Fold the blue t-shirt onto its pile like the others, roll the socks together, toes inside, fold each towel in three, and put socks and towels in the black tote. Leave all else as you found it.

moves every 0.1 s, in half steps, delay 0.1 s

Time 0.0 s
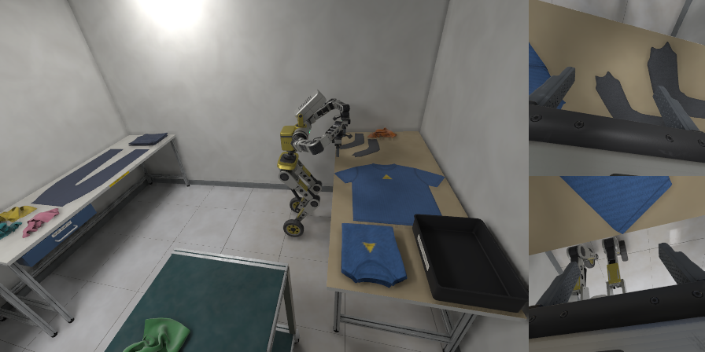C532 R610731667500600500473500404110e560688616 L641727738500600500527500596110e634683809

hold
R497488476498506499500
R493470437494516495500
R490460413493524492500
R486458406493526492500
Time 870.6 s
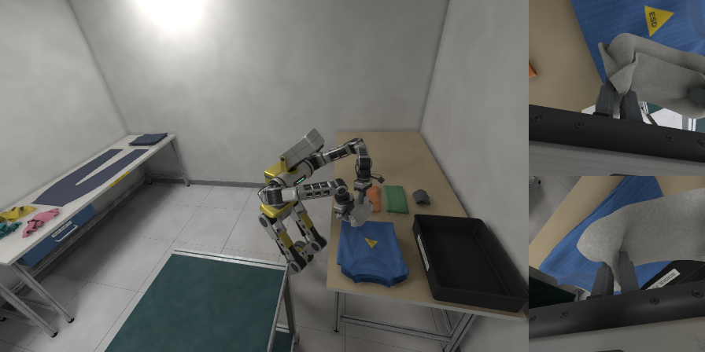C532 R573723480525597505569478568010e487672476 L599723505493597475427478435009e618681588

B500500456
B500500467
R502500501 B500500479
L502500501
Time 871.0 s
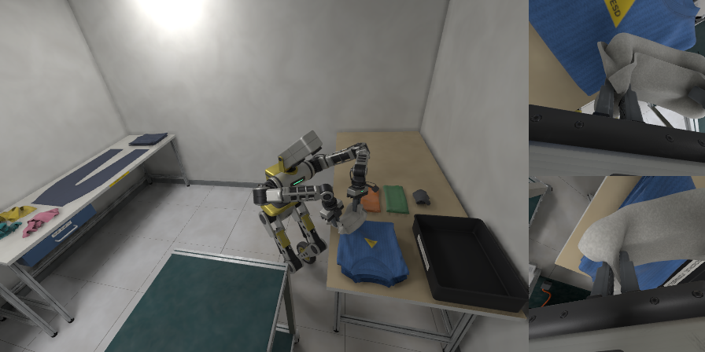C532 R558723472526597502578478558010e472672480 L587723493490597476419478446009e618681573

R502500501 L503500503 B509500499
B525500501
B540500500
B547500499
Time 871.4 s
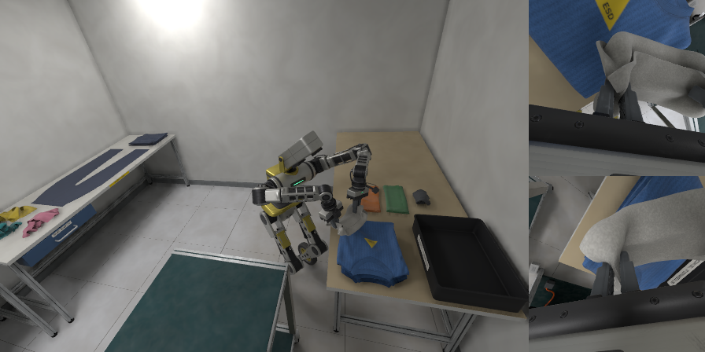C532 R559723468526597501579478557010e473672477 L589723489489596476418478447009e621681568

B545500499
B534500500
B518500500
B505500505
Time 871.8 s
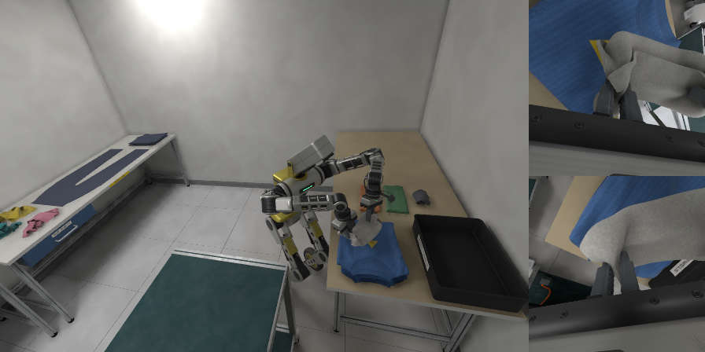C532 R569724452525597502579478557010e484672462 L599724473489597477418478447009e631681553

B502500515
B507500530
R504500499 B513500543
L504502499 B517501555
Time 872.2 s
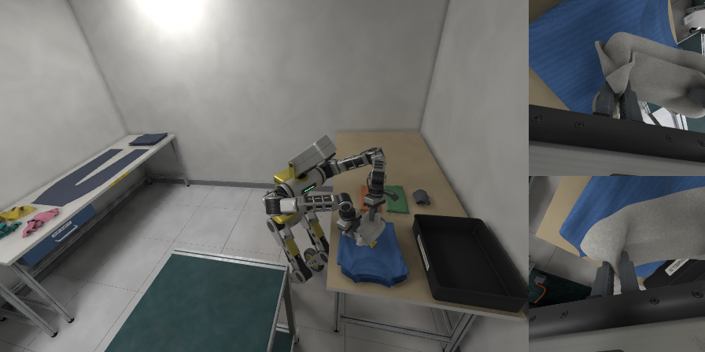C532 R575723453526597502577478560010e490672458 L604723475490597476421478443009e633681555

R502500501 L502500501 B519501563
R502500501500498500500 B521501570
L501500502500498500500 B522501574
B523502575
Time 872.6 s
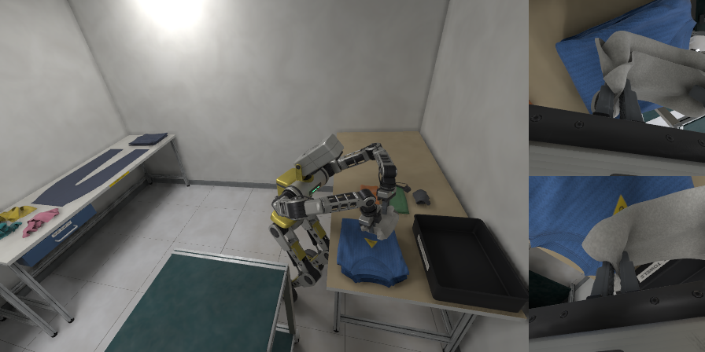C532 R600723458525597507565478573010e515672448 L624723486495597474432478431009e637681570

B522502572
B520501567
B518501560
B515501551
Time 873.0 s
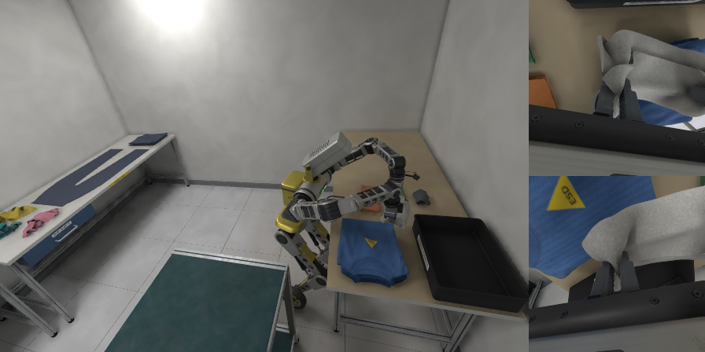C532 R627723471522597512547478585009e546672443 L645724503500596474448478417009e639681589

B511501539
R498500499 B507500525
L498498499 B503500511
R497500497 L499498496
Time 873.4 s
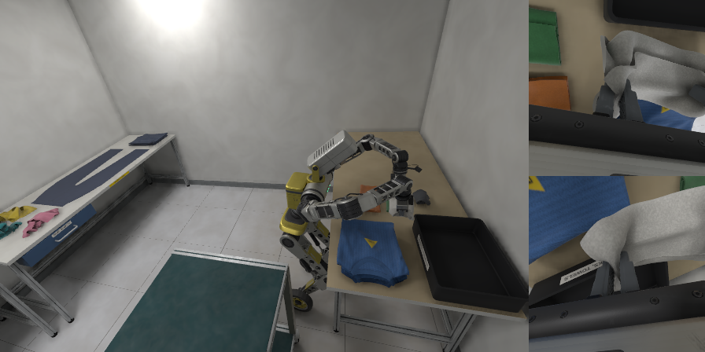C532 R641723481521597515537478591009e564672443 L654724515504596474459478412009e638681599

hold
hold
hold
R513502481497498497500 L512502484499498496500
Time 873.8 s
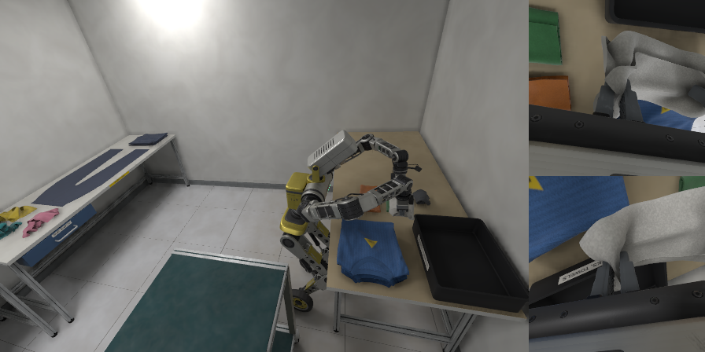C532 R641723481521597515536478591009e564672443 L654723515504597474459478411009e638681599

R524504463496496493500 L523504466498496492500
R530506455495496491500 L528506460498494492500
R530504455493496492500 L528504460497494490500
R529502458493496492500 L528502462495496491500
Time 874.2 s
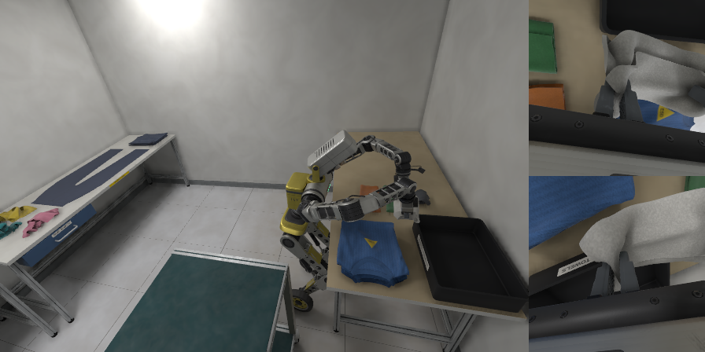C532 R645724475524596513534479592009e564674442 L658724509508596473460478411009e638681594

R528504456493494492500 L528502462497496490500
R530504455493496492500 L528504462497496490500
R530504455493496492500 L528504460497496490500
R529502458493496492500 L530504462497494490500
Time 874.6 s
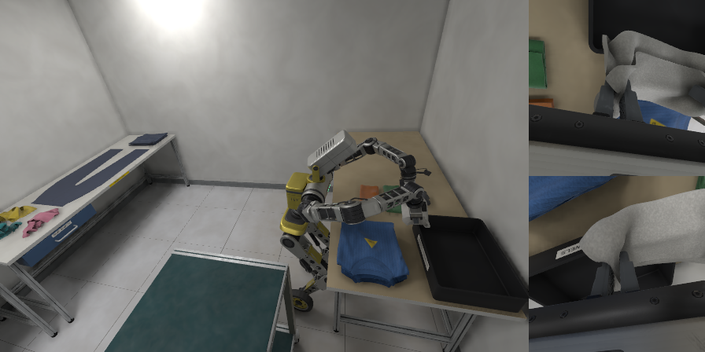C532 R651725466530595510531481593010e566677441 L664725500515594471460478411009e638682586

R528502456493496492500 L530502462497494490500
R530504455493496492500 L528502462497496490500
R530504455493496492500 L529504464497496490500
R529510460493496492500 L530512468497494490500
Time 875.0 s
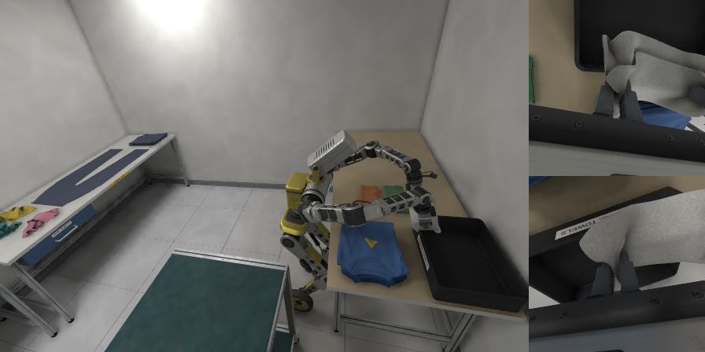C532 R658725457535593507527482595010e568680440 L670725492522592469461479410009e637683578

R531514463494496494500 L530516470497494490500
R531520463494498494500 L530518470495496491500
R531518463494498494500 L531518472495496491500
R531518465492498494500 L529518472495496491500
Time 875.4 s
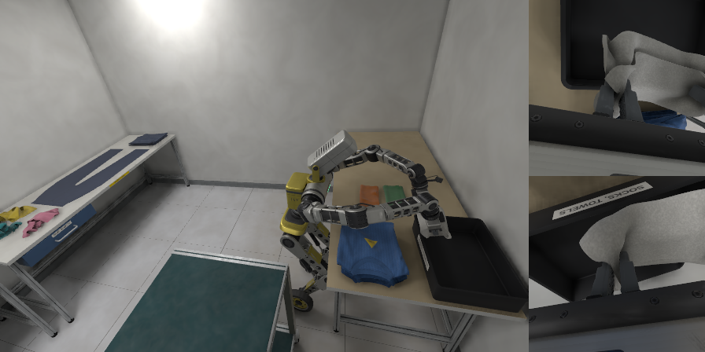C532 R665728449540591505525484596010e571683440 L676728484528590466462478410009e637686570

R531518465492498494500 L529518472497496490500
R531520463494498494500 L531520472497496490500
R531520463494498494500 L530518470497496490500
R531518465494498494500 L531518472497496490500
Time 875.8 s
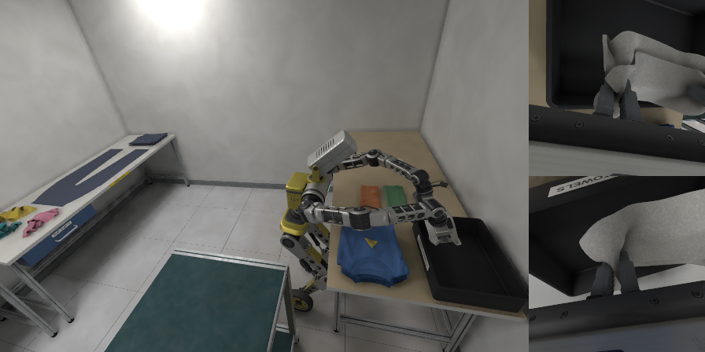C532 R672732442544590502523487596010e575688442 L682732478534587464461478410009e635690564

R528516468494498494500 L528516475495496491500
R516510478494498495500 L518510484
hold
hold
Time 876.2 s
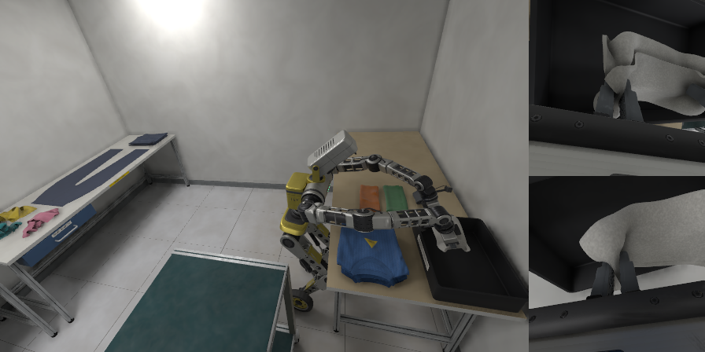C532 R677736436548588500521488597010e579692444 L687736472539584462461477411009e633694557

L504500505
hold
hold
hold
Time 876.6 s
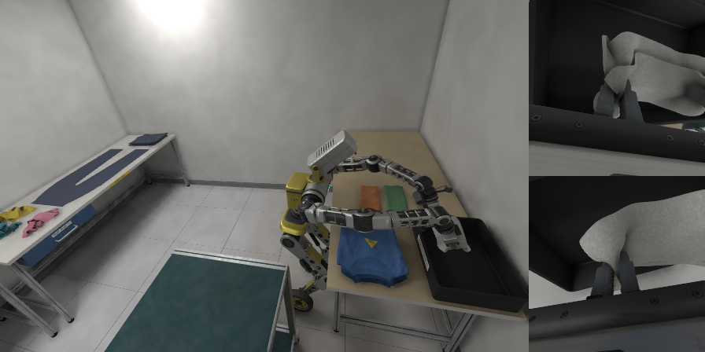C532 R677736436548588500521489597010e579692444 L687736472539584462461477411009e633695557

R505516494 L506514500
R510532493 L511530496
R512540492 L515540493501498498500
R512538490 L513538496
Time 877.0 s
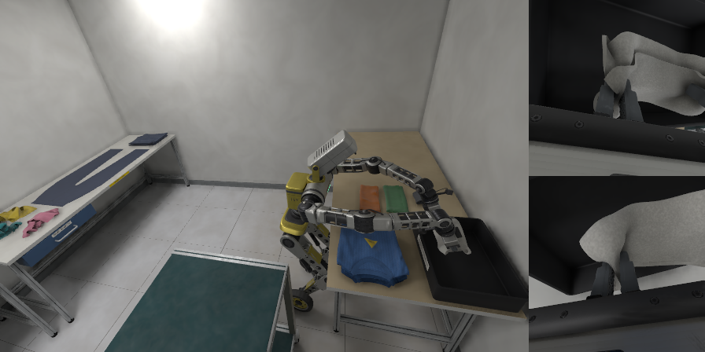C532 R679740435548588500521489597010e580694444 L689740471539584462461477411009e633697556

R510538491 L511536496
R510540493 L513538496
R510542493 L515538493499498498500
R510538493 L513538494
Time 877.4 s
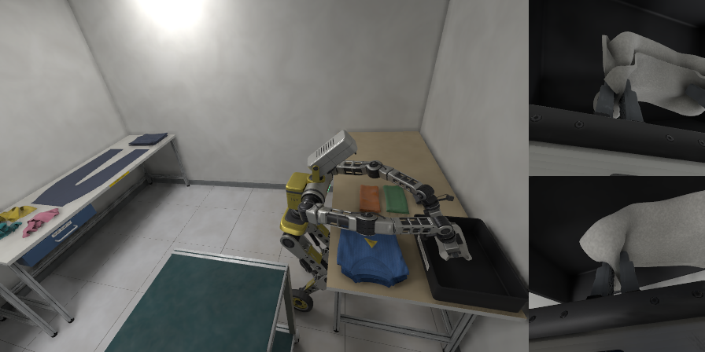C532 R681749433548588500521489597010e583700445 L691748469540583462461477411009e633702553

R509532495 L508530498
R506526498 L504524501
R502522499 L505520503
R501524498 L504520501
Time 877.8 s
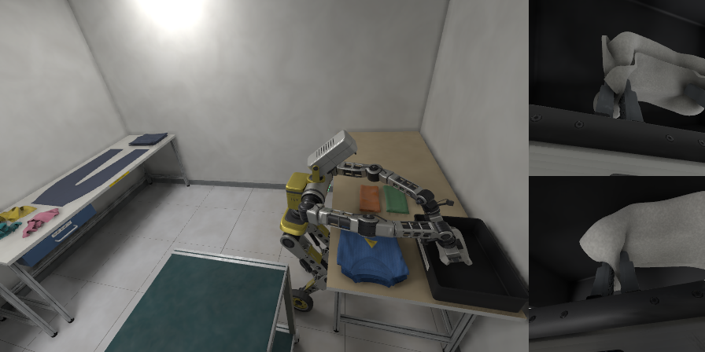C532 R683755433548588500521489597010e585704447 L692754468541583461461477411009e632706551

R501524498499500502500 L504520501499500498500
R502522499 L504522501
R502524499 L505522503
R503524497 L502520501501498498500
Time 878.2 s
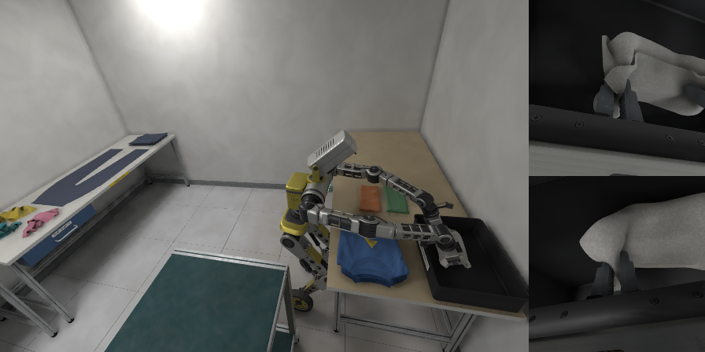C532 R683760433547588499522489597010e586707448 L693759468541582461461477411009e632709550

R503522497 L502520501
R501524498 L504520501
R501524498499498502500 L504520501
R501522498 L502518501
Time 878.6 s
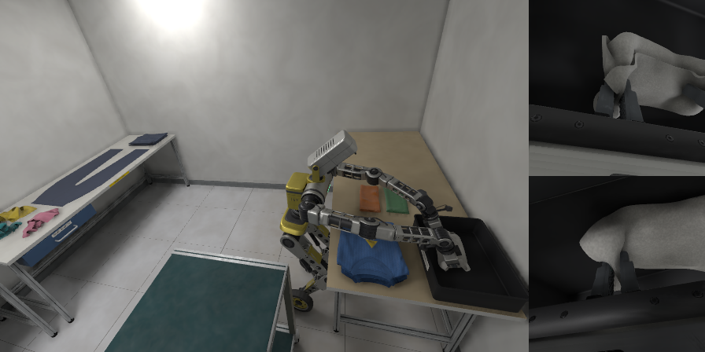C532 R684766432547588500522489597010e588710449 L694763468542582461461478411009e631712550

R502514499 L502512501
hold
hold
hold
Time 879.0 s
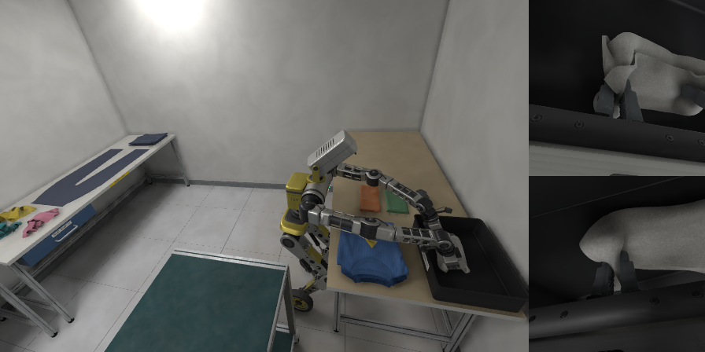C532 R684768432546589500521489597010e589713451 L694765468542582461461478411009e631713549

R498500492498502501540 L501500504500500500540
R496500489498502501540 L502498506500500500540
R496498489498500501540 L502498508500498500540
R497498490498500501530 L499498504502498499534
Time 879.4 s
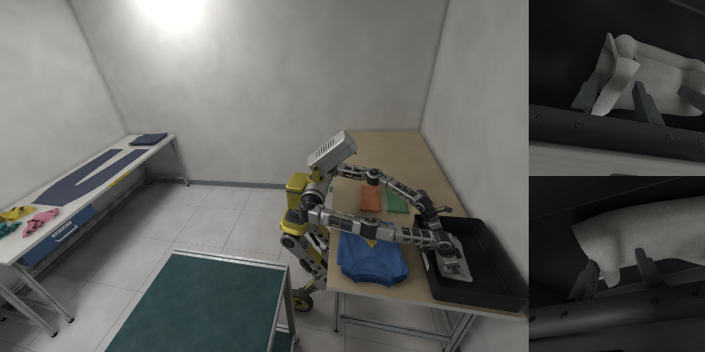C532 R683768431546589499522490597050e589713451 L694765469542582461461478411049e632713550

R496500489 L501500504
R496500489498502501500 L501500504
R497500490 L502500506
R497500490498500501500 L502498506
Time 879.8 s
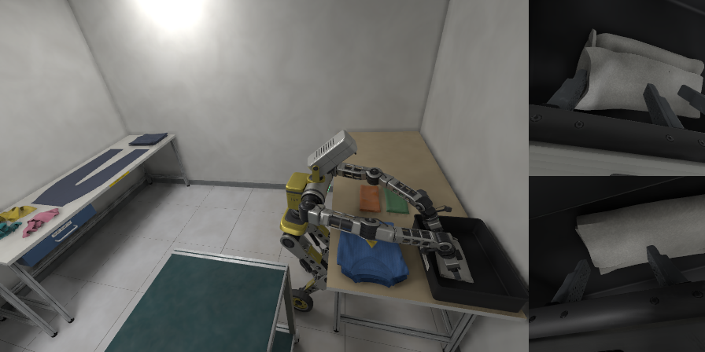C532 R683768428546589497523491597079e589713451 L694765470543582462461479410080e632712551

R496500495498500501500
hold
R500500500
L500500500
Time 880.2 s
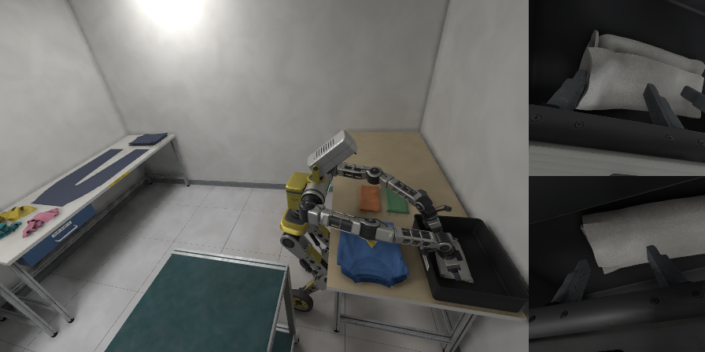C532 R682768427546589496523492597079e588713450 L695765470543582462461479410080e633712552

hold
hold
hold
L500498500
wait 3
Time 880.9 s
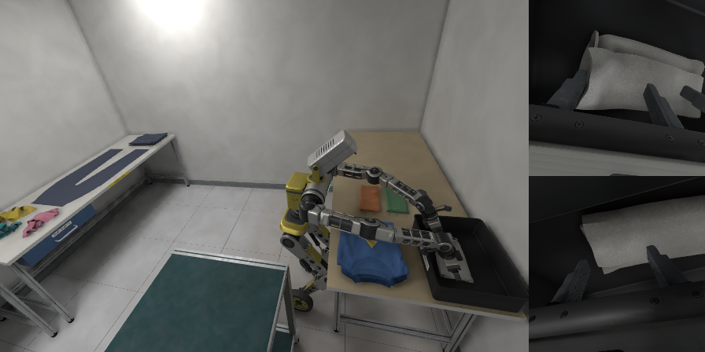C532 R682768427546589496523492597079e588713450 L695765470543582462461479410080e633712552

R498490501 L498492501502500499516
R498478501 L497482503
R496472499 L495478506502498501500
R496474501 L498480507
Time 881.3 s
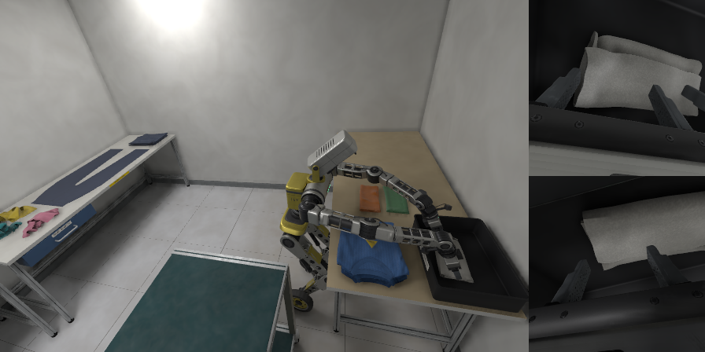C532 R682765427546589496523492597079e588711450 L694762471543583463461480410096e633710552

R496476499 L497480505
R496474501 L497476505502500501500
R492466507 L494470506
R488458510e483462484 L487462506501500504500
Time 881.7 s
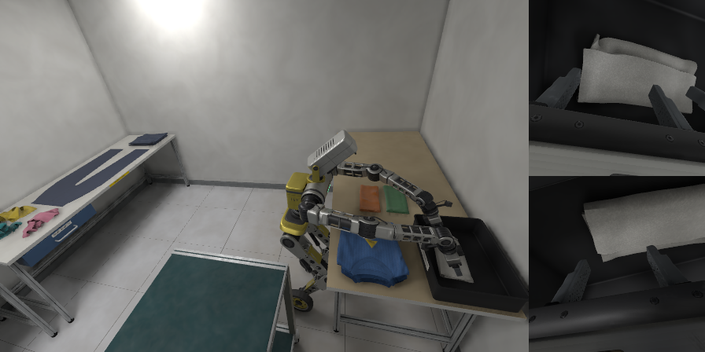C532 R681760428546589496523492597079e586708448 L693757472542584465462481409096e634707553

R486452510e483460486 L484456509501500504500
R485452513502500501500e484464490 L483456507503498503500
R485454511 L484456509503498503500
R486454510502498501500 L483456507
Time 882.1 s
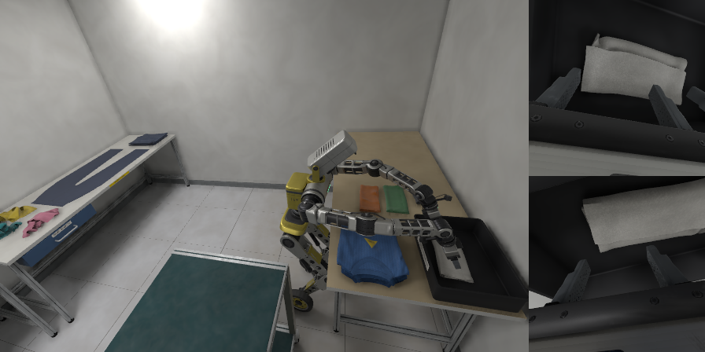C532 R678749430545589497523492597079e582700445 L690748473541585466464481409096e634701556

R486452510 L486458509501500504500
R486456510 L485462507
R492472507 L491474505
hold
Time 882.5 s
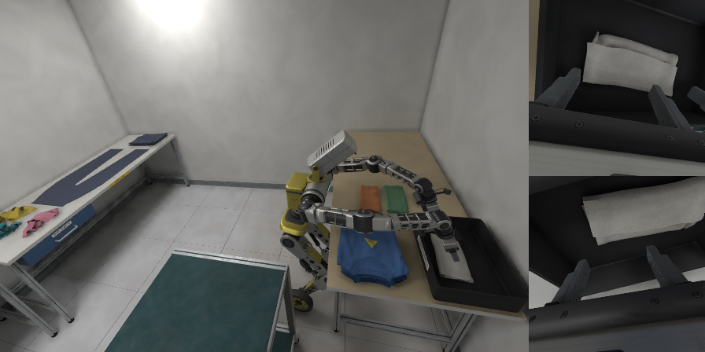C532 R675740432545589498522491597079e579694443 L687739475539586467464481409096e634696558

hold
R500502500
hold
B500500501
L500500500 B500500510
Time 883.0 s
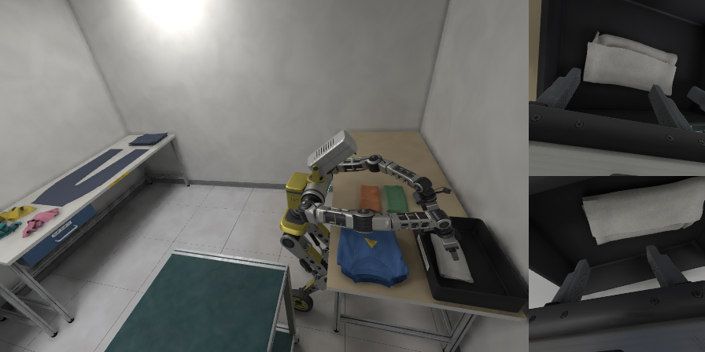C532 R675739432545589498522491597079e579693443 L687739475539586467464481409096e634695558

B500500527
R503500503 L501500504 B500500545
B500500557
R501500504 B500500560
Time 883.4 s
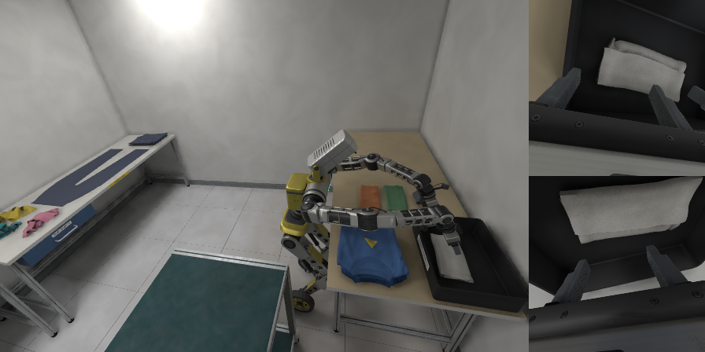C532 R683740443545589501515491598079e586693446 L692739486541586470471481406096e633695565

L501500502 B500500554
L500500500 B500500541
B500500523
R499500496 L499500496
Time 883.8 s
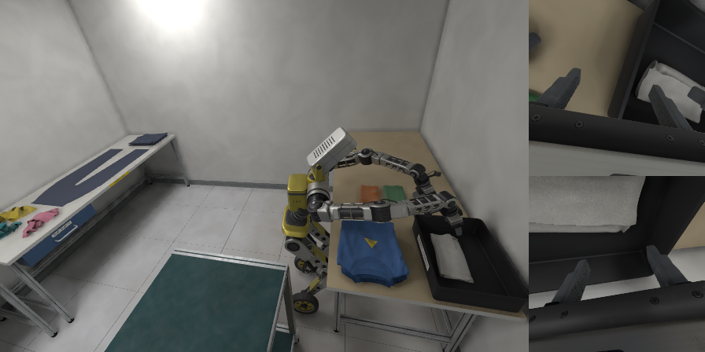C532 R698740468544589508499491600079e602693456 L700739512545586477486481403096e629695581

R498500494 L498500494
hold
hold
hold
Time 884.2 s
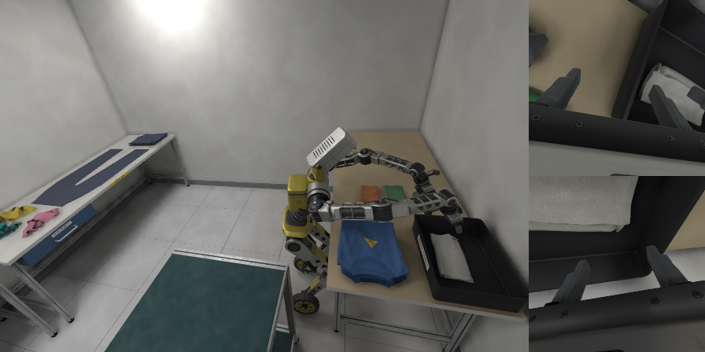C532 R699740469544589509498491600079e603693456 L700739513546586477487481403096e629695581

R485502527501502504492 L492502530501502504476
R473504556502506506500 L485506561503504510500
R467502571500506508500 L482506577504506511500
R467502571500506508500 L481508573504506511500
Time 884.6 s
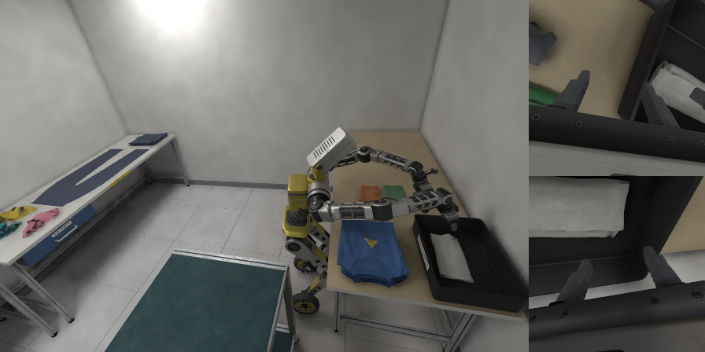C532 R696740475542590509500490600071e602691456 L698740520543588478486482403072e630694588

R469504568502506508500 L482508570505506511500
R469504568502506508500 L483506574505506511500
R467504569503506510500 L483506574504506511500
R467502571501506510500 L481506573504506511500
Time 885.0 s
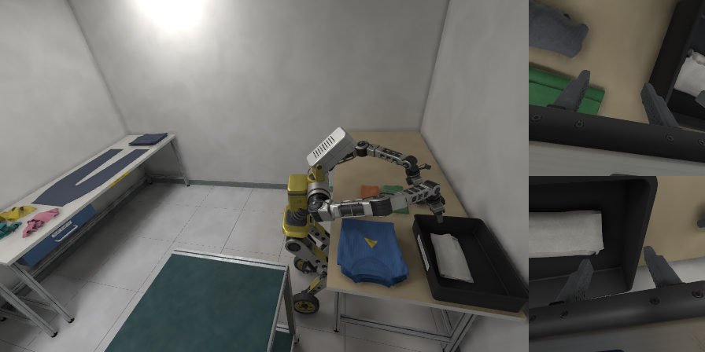C532 R689741490538592508506489599071e602687458 L694741535535591479483484403072e631693604

R469502570500506508500 L481508573505506511500
R469504568502506508500 L482508572505506511500
R469504568502506508500 L482508572504506511500
R467502571502506508500 L482506572504504511500
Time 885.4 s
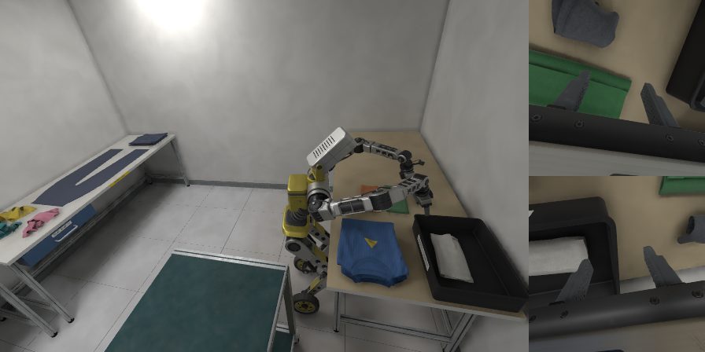C532 R682741505532594507511489599071e603683464 L690743551526594480480485403072e629693617

R467502571502506508500e505482538 L483506574503504510500
R470506566503506510500 L482508570505506509500
R480516552502506508500 L488516558505506509500
R491528538502504508500 L498526540502504508500
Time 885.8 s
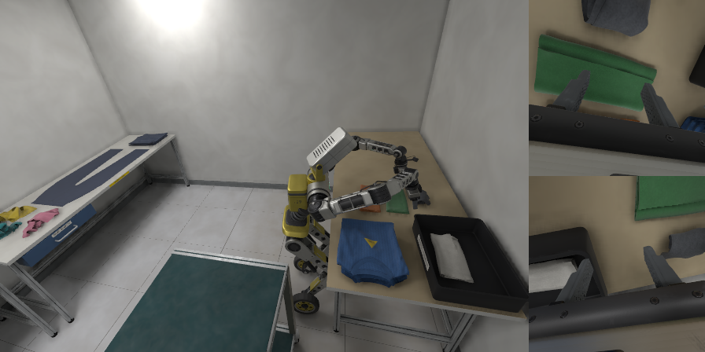C532 R675742519527596507516488598071e604680471 L686744567519596482477486404072e626695629

R495532533502504508500 L502530533502502508500
R495532533502504508500 L502530533504504505500
R495532533502504508500 L500528534504504505500
R497532530502502508500 L500530534502504506500e497508511
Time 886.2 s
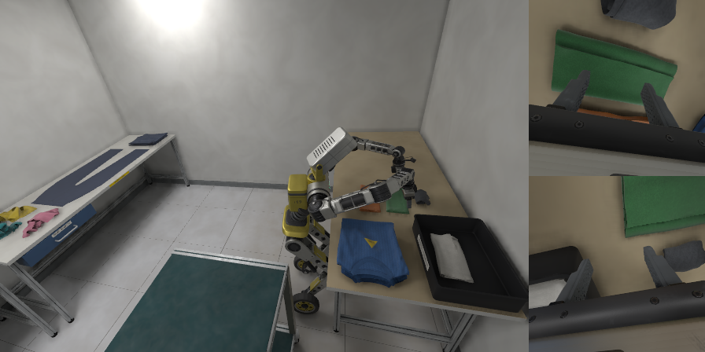C532 R673748527521597508520488597071e607683477 L686750575513598483475487404072e625698632

R497532530502502506500 L500530535502502506500
R495532533502504506500 L502528535502502506500
R495532533502504506500 L500528534502504506500
R497532532502504508500 L500528534504504505500
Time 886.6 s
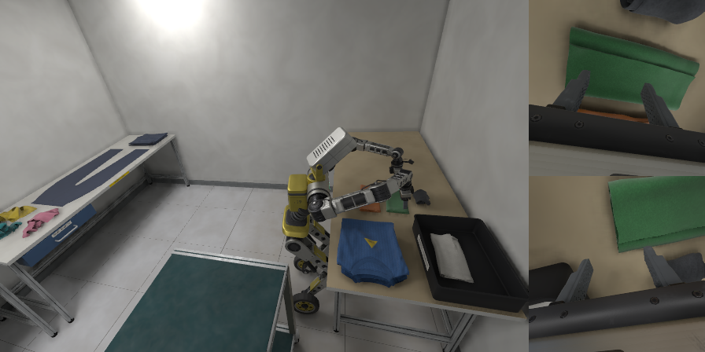C532 R672755534517598508523488596071e610688483 L686756582509598484473487404072e624700635

R495532531502504508500 L500528535504504505500
R495532531502504506500 L502530535502504506500
R495532533502504506500 L502530533502504506500
R497530530502502506500 L501526531502502506500
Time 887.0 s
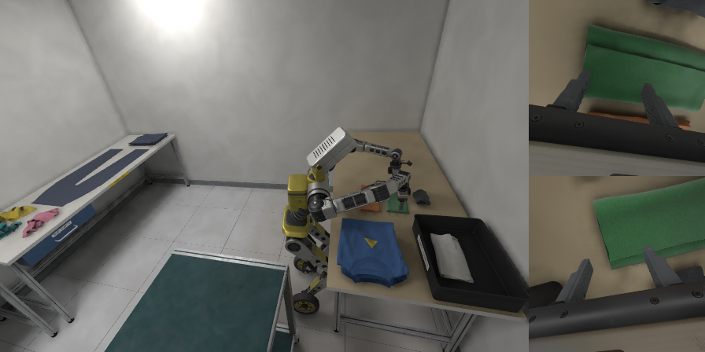C532 R671762541512599509527488596071e612693489 L686763590504599486471487405072e623703637

R498518520501502504500 L500516519
hold
R500500500500500500500 L500500500
hold
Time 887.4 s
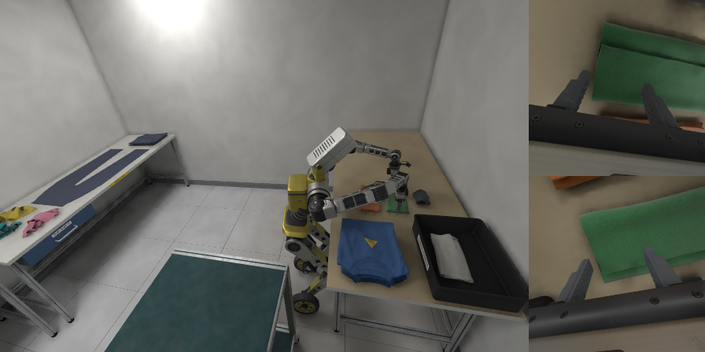C532 R671766545509599510529488595071e613697493 L686766594501599486470487405072e623705638

hold
hold
hold
R501500498
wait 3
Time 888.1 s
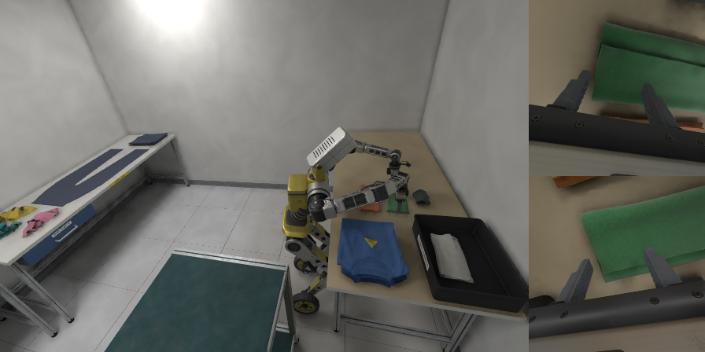C532 R671766545509599510529488595071e613697493 L686766594501599486470487405072e623705638

R502512499 L501512498
R502522499 L501522498502500499500
R504528499498500501500 L503528497
R504526499 L501526498
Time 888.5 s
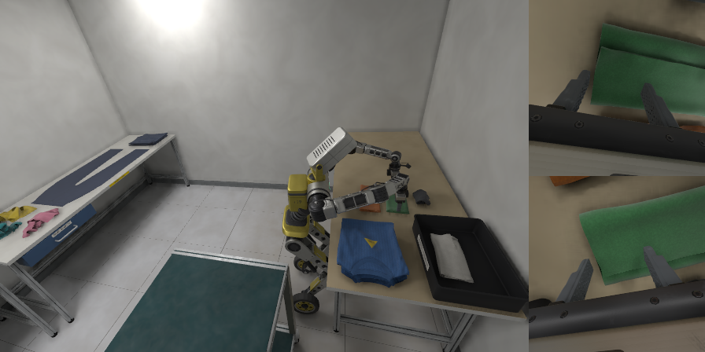C532 R671770545509599510529488595071e613698493 L686769594502599487470488405072e624706637

R502520499 L502522499
R502514499 L502514499
R500510500 L500510500
R500508500 L500508500
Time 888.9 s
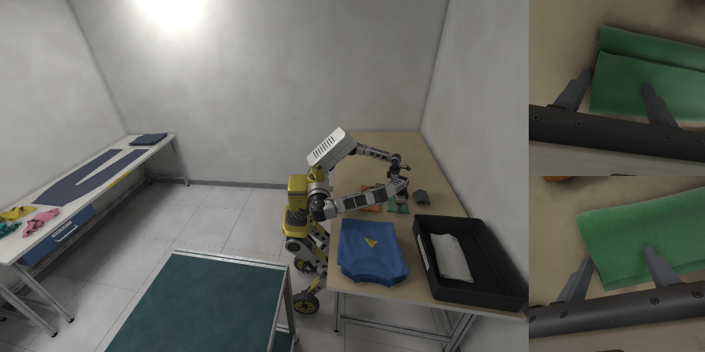C532 R672773545509599509529489595071e614701494 L687773593502599487470488405072e624708637

R500508500 L500508500
R500508500 L500508500
R500506500 L500506500
hold
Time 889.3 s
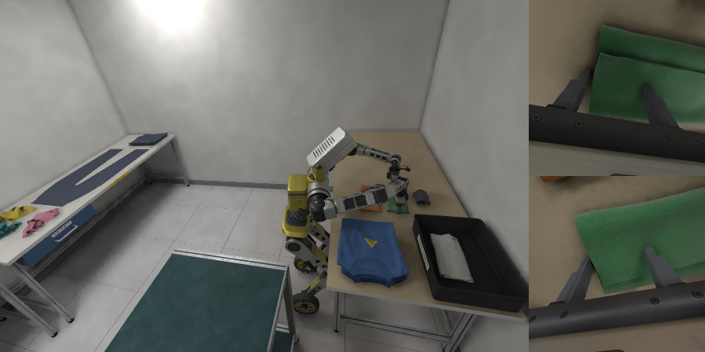C532 R672775545509599509529489595071e614702494 L687775593502599487470488405072e624709637

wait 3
R501502504500500500497 L499502496500500500497
R502502506502500499500 L498502492498502501500
R502502508504500499497 L498502492496502501497
R503502510504500499500 L498500492496500501500
